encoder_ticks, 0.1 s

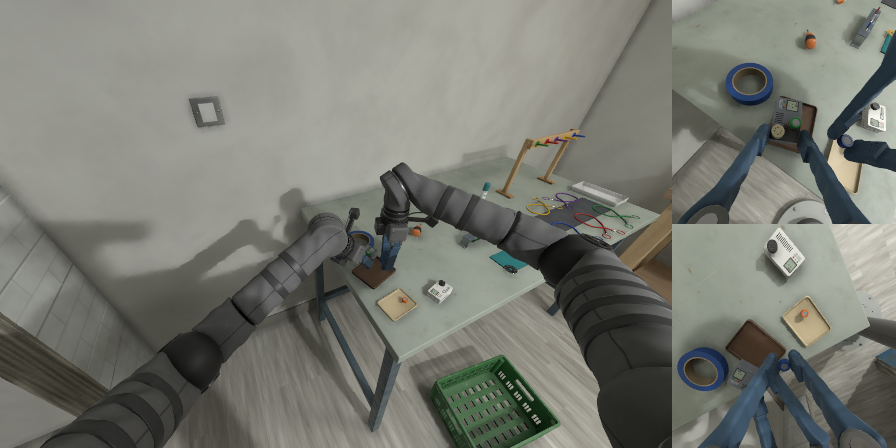R joints 71 44 -69 92 -144 121 101, 569 -261 121, 0 0 -100, -99 13 0, 15. L joints 52 -5 -55 73 59 -83 32, 624 -202 92, 39 -47 -79, -77 -64 0, 43. Camera 105 -18 641, 78 -16 -60, -20 -98 0
2855,2546,1261,3094,404,3419,3201,15,2645,1987,1420,2884,2721,1103,2416,43

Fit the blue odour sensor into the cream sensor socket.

2911,2470,1249,2972,393,3439,3254,0,2645,1987,1420,2884,2722,1103,2416,34
